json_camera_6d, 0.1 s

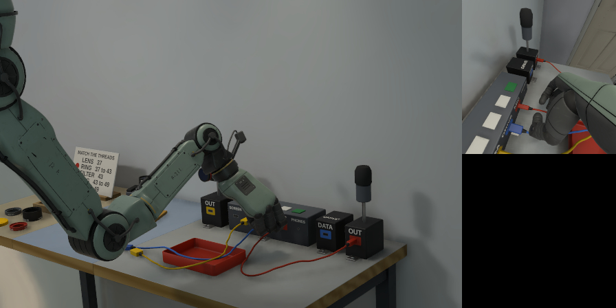R 84 171 1831, 22 74 64, 69 35 -64, 12, tips 22 34 129, 23 79 131, 8 52 89, -13 48 80. Base. Camera 649, -6 -97 -23
{"arm": {"position": [0.084, 0.171, 1.831], "rotation": [0.690, -0.577, 0.436, 0.690, 0.345, -0.636], "gripper": 0.012, "thumb": [0.022, 0.034, 0.129], "index": [0.023, 0.079, 0.131], "middle": [0.008, 0.052, 0.089], "ring": [-0.013, 0.048, 0.080]}, "base": [0.000, 0.000, 0.000]}

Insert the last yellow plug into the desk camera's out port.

{"arm": {"position": [0.055, 0.166, 1.825], "rotation": [0.600, -0.596, 0.534, 0.782, 0.293, -0.551], "gripper": 0.017, "thumb": [0.022, 0.031, 0.129], "index": [0.023, 0.081, 0.131], "middle": [0.008, 0.052, 0.090], "ring": [-0.013, 0.048, 0.079]}, "base": [0.000, 0.000, 0.000]}
